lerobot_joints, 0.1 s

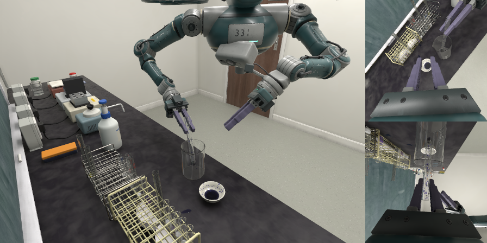R joints -17 67 -33 117 -74 -14 120, 337 -194 175, 80 46 -38, -50 87 0, 16. L joints 55 22 -65 88 73 -52 136, 401 -67 229, 21 -71 -68, -96 0 -29, 22. Torso joints 724. Camera 958 -132 530, -88 -12 -46, -11 99 -4
{"right_j1.pos": -17.3, "right_j2.pos": 67.1, "right_j3.pos": -33.1, "right_j4.pos": 116.8, "right_j5.pos": -73.7, "right_j6.pos": -14.0, "right_j7.pos": 120.5, "right_grip.pos": 20, "left_j1.pos": 54.7, "left_j2.pos": 22.1, "left_j3.pos": -65.4, "left_j4.pos": 88.3, "left_j5.pos": 72.6, "left_j6.pos": -52.1, "left_j7.pos": 135.6, "left_grip.pos": 28, "t1.pos": 724.0}

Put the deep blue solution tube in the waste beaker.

{"right_j1.pos": -17.9, "right_j2.pos": 61.2, "right_j3.pos": -32.0, "right_j4.pos": 110.5, "right_j5.pos": -90.4, "right_j6.pos": -10.9, "right_j7.pos": 132.9, "right_grip.pos": 15, "left_j1.pos": 54.6, "left_j2.pos": 22.1, "left_j3.pos": -65.4, "left_j4.pos": 88.3, "left_j5.pos": 72.6, "left_j6.pos": -52.0, "left_j7.pos": 135.6, "left_grip.pos": 28, "t1.pos": 724.0}
